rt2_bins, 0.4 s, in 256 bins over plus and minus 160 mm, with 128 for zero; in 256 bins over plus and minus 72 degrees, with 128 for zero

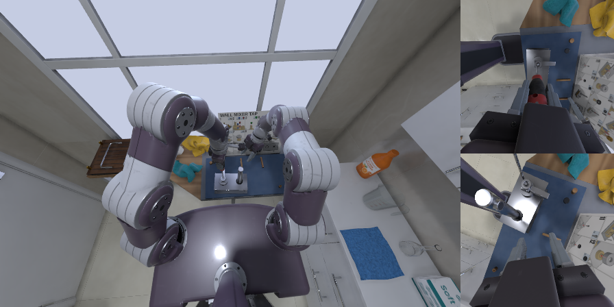R 454 -135 195, -19 36 -91, 87 50 1, 48. L 362 6 295, 0 0 -100, 97 -25 0, 33. Base. Camera 13 -7 927, 53 -5 -84, -9 -100 0

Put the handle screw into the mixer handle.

0 128 128 128 128 128 128 124 130 127 125 128 128 128 191 128 128 128
